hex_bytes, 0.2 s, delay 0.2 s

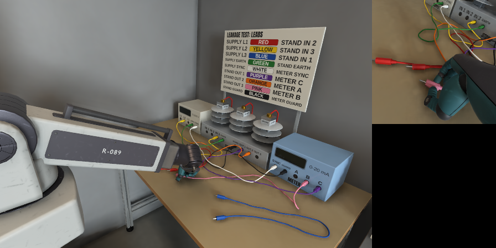R -22 562 744, -37 93 9, 38 6 92, 0, tips 19 36 103, 19 59 103, 7 32 78, -8 29 70, -16 30 60. Base. Camera 557, 0 38 92, 100 -1 0

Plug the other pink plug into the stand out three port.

8028A16AE7E67FE838FFF80781A7ED80C7E57EB8018077F08018057E47F47FC7EF800800800
